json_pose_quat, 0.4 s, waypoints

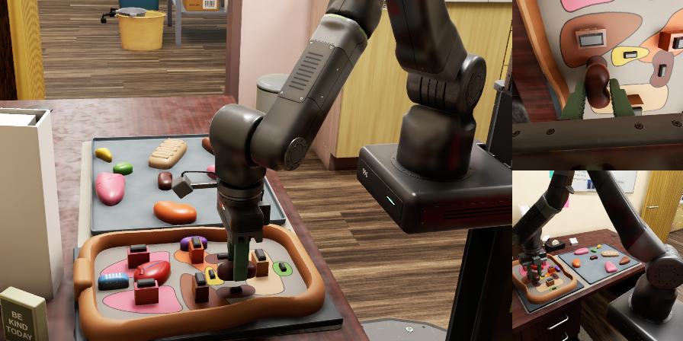R 528 256 821, -1 0 -100, 0 -100 0, 31. Camera 750 1120 1401, -25 -87 -42, -97 25 5
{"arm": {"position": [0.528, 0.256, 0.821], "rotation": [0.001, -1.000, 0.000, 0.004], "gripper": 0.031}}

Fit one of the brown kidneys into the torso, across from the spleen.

{"arm": {"position": [0.528, 0.256, 0.797], "rotation": [0.001, -1.000, 0.000, 0.003], "gripper": 0.000}}
